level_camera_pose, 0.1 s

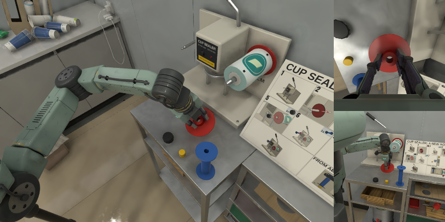R 37 549 420, 32 92 25, 72 -40 56, 36. Base. Camera 1446, -10 75 65, 99 13 0
R509637355532592525572460556036 B500500500

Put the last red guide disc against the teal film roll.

R510632355543584533566445552026
